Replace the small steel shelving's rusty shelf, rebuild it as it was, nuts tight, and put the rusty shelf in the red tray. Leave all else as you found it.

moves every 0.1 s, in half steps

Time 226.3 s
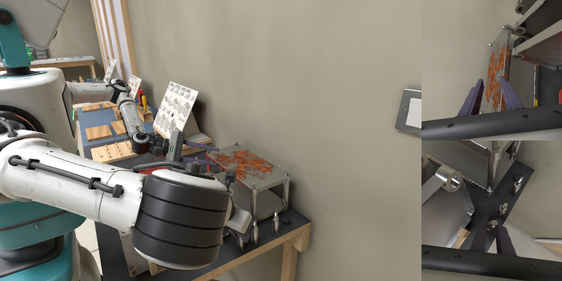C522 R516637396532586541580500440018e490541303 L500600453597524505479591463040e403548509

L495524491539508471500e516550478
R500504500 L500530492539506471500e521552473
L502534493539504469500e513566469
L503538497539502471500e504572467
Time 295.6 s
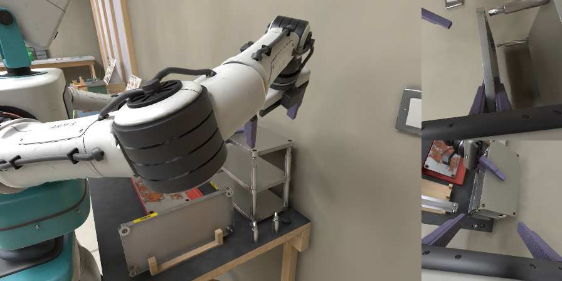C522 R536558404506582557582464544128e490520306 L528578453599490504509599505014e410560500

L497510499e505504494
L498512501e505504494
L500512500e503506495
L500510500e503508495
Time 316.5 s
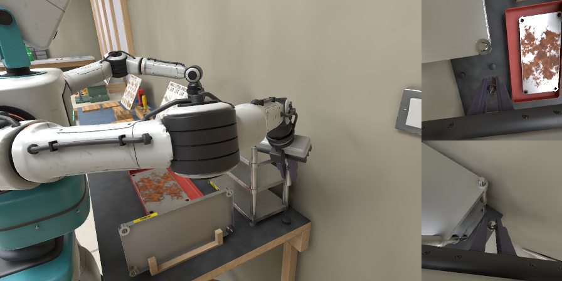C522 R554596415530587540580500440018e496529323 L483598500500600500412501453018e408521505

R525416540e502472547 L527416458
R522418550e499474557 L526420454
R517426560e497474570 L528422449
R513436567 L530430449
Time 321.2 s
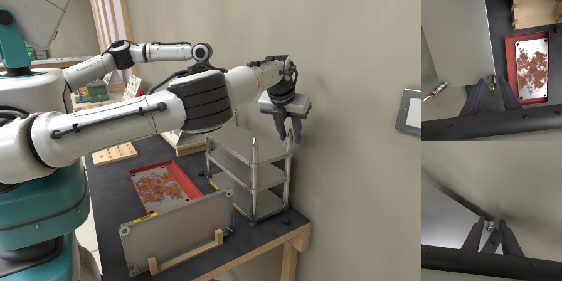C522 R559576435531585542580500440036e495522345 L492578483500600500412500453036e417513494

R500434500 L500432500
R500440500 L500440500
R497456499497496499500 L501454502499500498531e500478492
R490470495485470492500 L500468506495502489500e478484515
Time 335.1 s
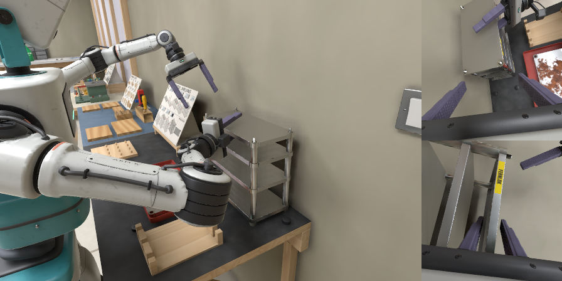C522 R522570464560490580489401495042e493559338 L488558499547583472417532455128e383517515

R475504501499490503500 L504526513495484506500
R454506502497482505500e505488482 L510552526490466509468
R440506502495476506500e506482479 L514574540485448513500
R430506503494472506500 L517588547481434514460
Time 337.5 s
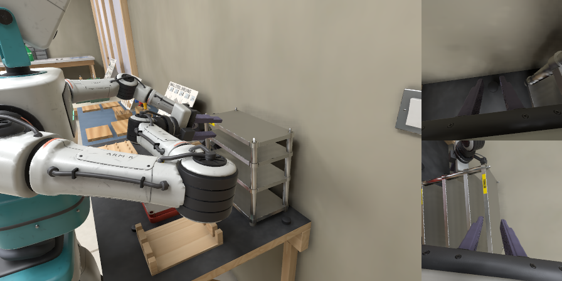C522 R502568438569527568541409494042e495550330 L512635522550582527547500412040e413542503

R530558409506522525500e488526426
R533562412504522526497e485518425
R536566415500520527500
R540570420497516530500
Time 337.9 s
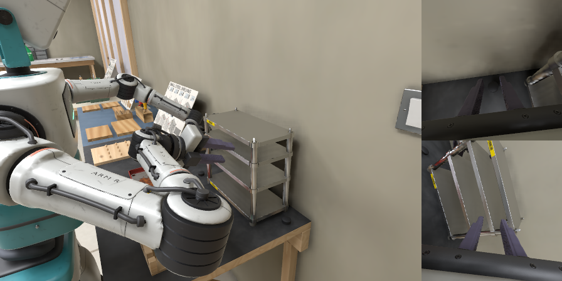C522 R509582419571540557558420484039e492554313 L512635522550582527547500412040e413542503

R544576428496512533500
R549578436496508533500
R550580447494506533500
R552578459492502536500
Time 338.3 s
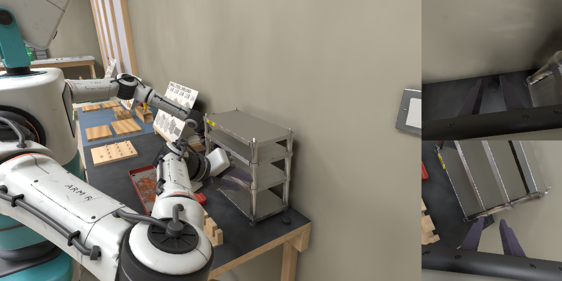C522 R520600405562560551575436483039e486553297 L512635522550582527547500412040e413542503

R556576472495498537500e493476477
R558572484497498537500
R558568497497496537500
R557566509499494536500
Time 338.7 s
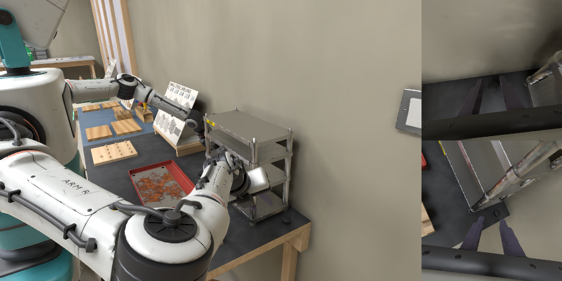C522 R533616403541576551591460487039e486549296 L512635522550582527547500412040e413542503

R562564523503496537500
R563560533505498536500
R561552542506500532500
R557546549509500529500 L500500500
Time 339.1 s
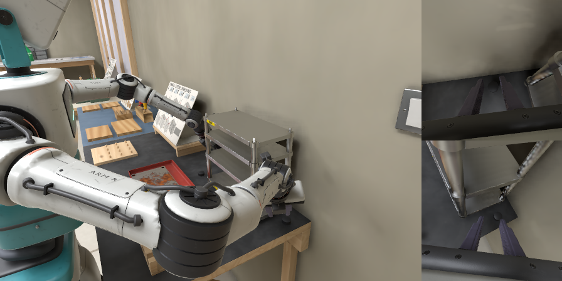C522 R547628411520581555598485487039e492553311 L512635522550582527547500412040e413542503

R551540551510502524500
R545534549510504520500
R526524536509504514500
R507512515
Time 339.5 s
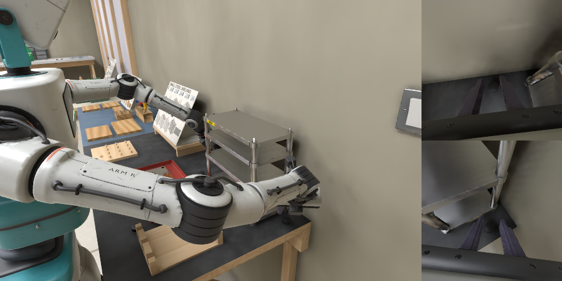C522 R556634420510579561599500485039e493561332 L512635522550582527547500412040e413542503

hold
R500500500
hold
hold
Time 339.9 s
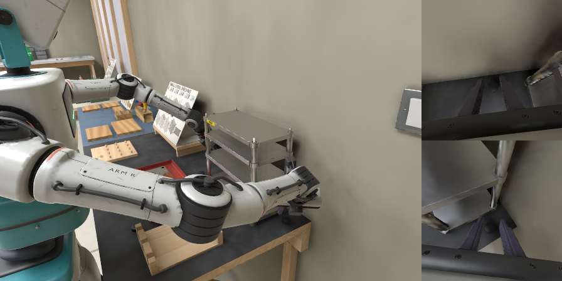C522 R556634419510579561599499485039e492561333 L512635522550582527547500412040e413542503

R498500501
R498502501 L500502500
R498514501 L500512500
R498526501501500502500 L499524498502502499500
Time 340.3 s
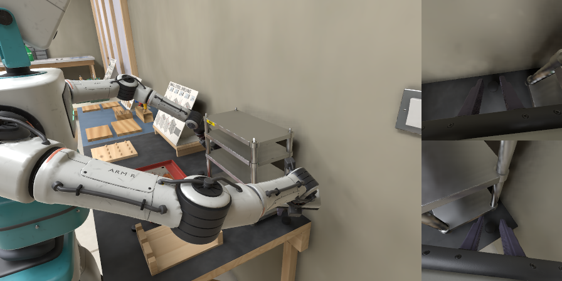C522 R555636420510579561599499485039e492562333 L512637522550582527547500412040e413543503

R498534501 L499534498
R499534498 L500534500
R500522500 L500522500
R500510500 L502508499
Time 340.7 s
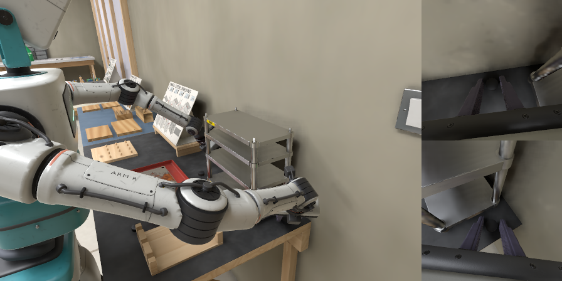C522 R555642420509579561599500485039e491566336 L512642522551582527547500412040e414547501

L500502500
hold
R500500500498500501461 L500500500500500500460
hold
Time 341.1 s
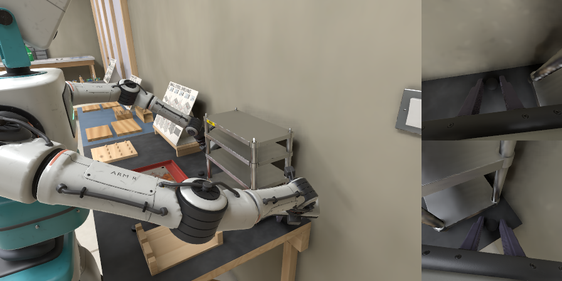C522 R555642420509579561599500485039e491566337 L512643522551582527547500412040e414548501

R500502500
R500502500
hold
hold
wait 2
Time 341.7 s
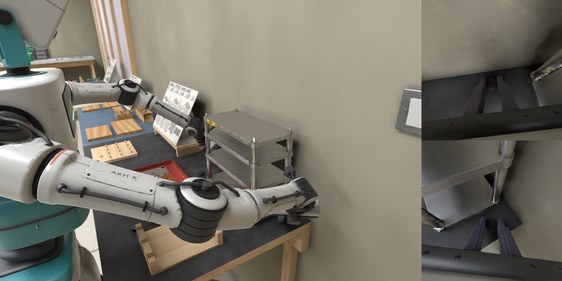C522 R555642420509579561599500485029e491566337 L512643522551582527547500412027e414548501

R500490500 L500490500
R499474498 L497474503500498500500
R503446491e510468465 L483452514500488500500
R505422484e514454456 L468436527500480500500
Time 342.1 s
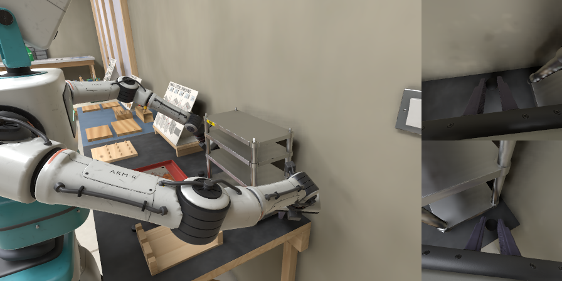C522 R556636419510579560599500484029e492562333 L511637523550582529550500413027e412544503

R506408479 L461422529498480501500
R506406479 L460416527498484501500
R507404481 L467410523500486500500e466438519
R507402483 L472406517501484502500
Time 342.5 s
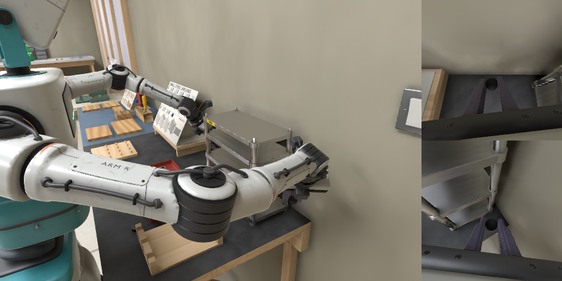C522 R557615414510579560599500484029e494552324 L503619529546581535561500421027e404531509

R507402487 L480404508501484502500
R505402494e502452487 L487404500498486501500
R504402501e503452497 L495404491498486501500
R506402505e502454506 L505404482501486502500
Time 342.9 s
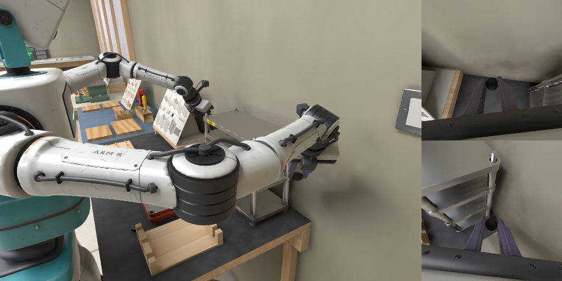C522 R558593412510579561599500484029e496542321 L499597530542582540570499428027e399521510

R505404511e503456516 L514406472501488502500
R503404522e503454529 L523410468500488500500
R501408535e500458540 L532420461500486500500
R500414546e500456554 L540426452500486500500
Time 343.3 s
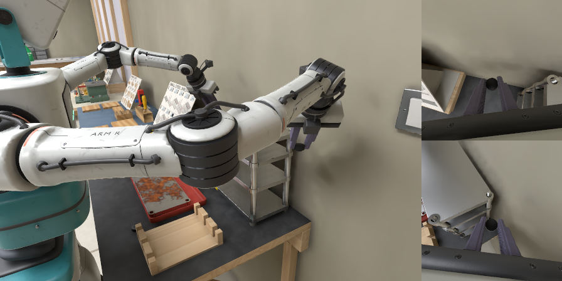C522 R559572417509579561599500485029e496532328 L504577522537582544576500436027e405512504

R496432562e496460566 L546434446500486500500
R494450575 L551440442502486499500
R494482569 L554454439502484499500
R497506551 L558464438500484500500
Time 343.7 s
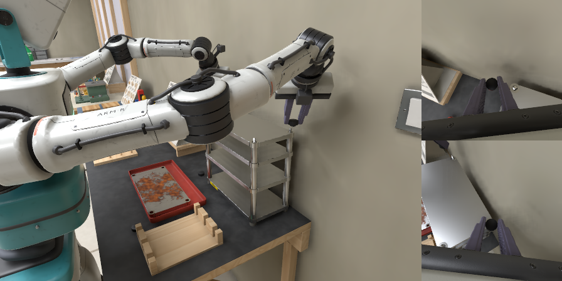C522 R557561432509579560599501485029e495525344 L515564510532582548584500445027e420508490

R499510525 L548488447500484500500e565506419
R500504506 L534504462502484499500
L517506480501490497500
hold
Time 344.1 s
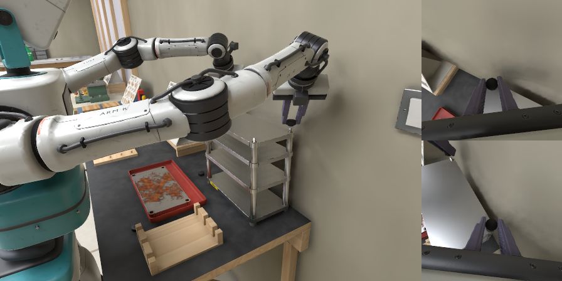C522 R558563435509579561599500485029e495526347 L523563500526582551589500455027e430510475

L501500502
L501498502500500500500
R500500500
hold
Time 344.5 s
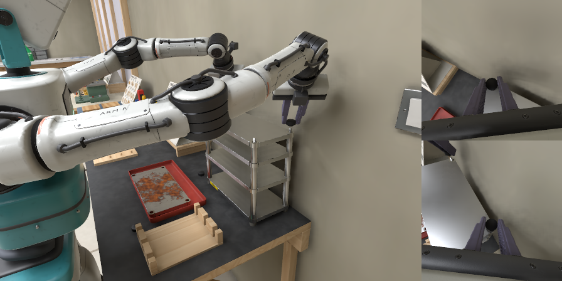C522 R557563435509579560599500485029e495526347 L523563500526582551589500455027e430510475

R501502502 L500502500
R501508502 L501508502
R503514501 L503514501
R503514501 L501516502
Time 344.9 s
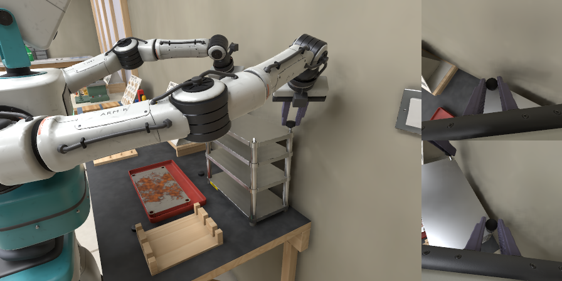C522 R558564435509579560599500485029e495527347 L523565501526582551589500454027e431511476

R500512500 L500514500
R500516500 L500516500
R503522501500504500500 L502518499500504500500
R504510501500528500500 L502510499500528500500
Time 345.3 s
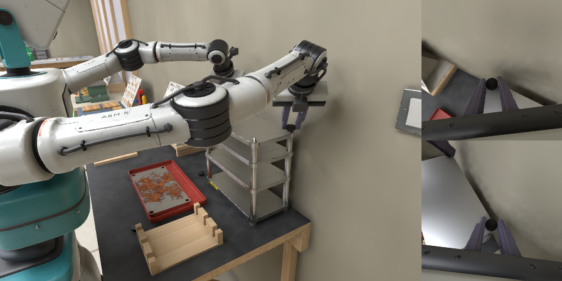C522 R558567435510579561599500483029e495528346 L523567501527582551589500454027e430512477

R504506499500554500500e505484442 L504506499498554501500
R506506498500566500500 L504506499498566501500
R506508498500570500500 L505506496498572501500e439502573
R506508498498574501500 L505506496499576503500
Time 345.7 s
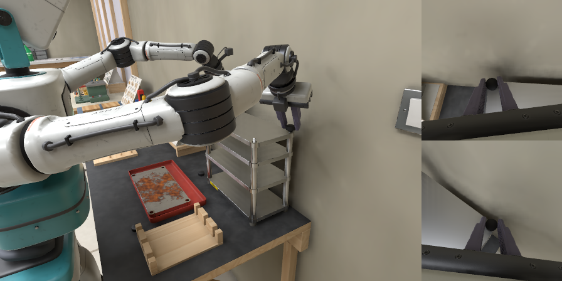C522 R558567435537579550580500440029e496522337 L523567500547582534558500419027e418510493

R505508496498578501500 L503506495498580501500
R505508496501580502500 L503506495500582500500
R505508494501580502500 L503506495501580502500
R505508494498578501500 L503506495501578502500
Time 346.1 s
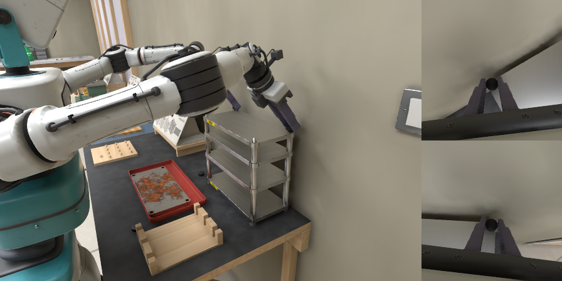C522 R559567434558579520533500405029e492516350 L524567499558582501502501400027e410518503

R505508494498574501500 L501504496500574500500
R505506494500570500500 L501504497501568502500
R503504495500546500500 L501502497501546502500
R501500497 L501498497
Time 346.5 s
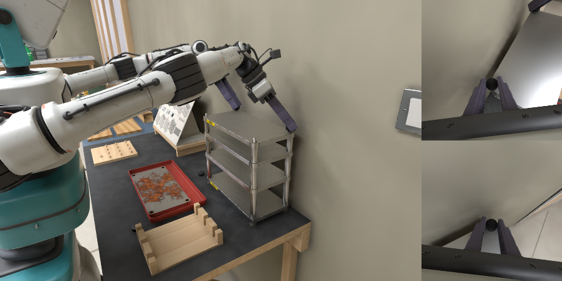C522 R559567433561579491486500401029e484518372 L524567499552582474456500410027e417525499

hold
L500498500500500500500
hold
hold
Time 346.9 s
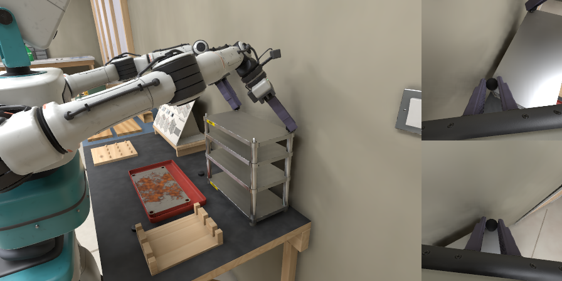C522 R559567433561579491485500401029e484518373 L524567499551582474455500411027e417525499

R501484497
R502470499500496500500
R503468501500474500500e515472453
R501470502501448496500
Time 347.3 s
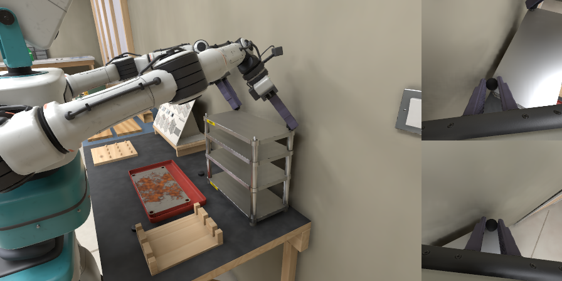C522 R560564434561579496493500400029e485516369 L524567499551582474455500411027e417525499

R496492501500432500500
R499502503501424502500
R497500505500420500500
R495500504499418498500e519522421
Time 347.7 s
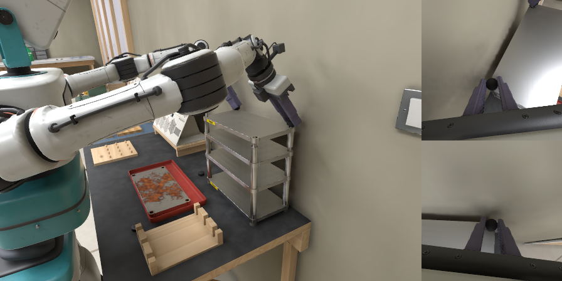C522 R560563434554579529547500412029e493517346 L524567499551582474455500411027e417525499

R495500504500418500500
R493498504500420500500
R495498504501436497500
R497498503501468497500
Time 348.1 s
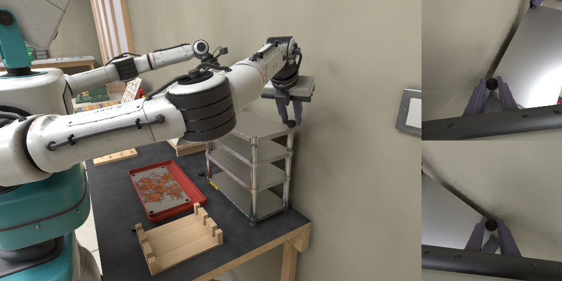C522 R559563435529579554588500452029e496523338 L524567499551582474455500411027e417525499

hold
hold
hold
R497504499
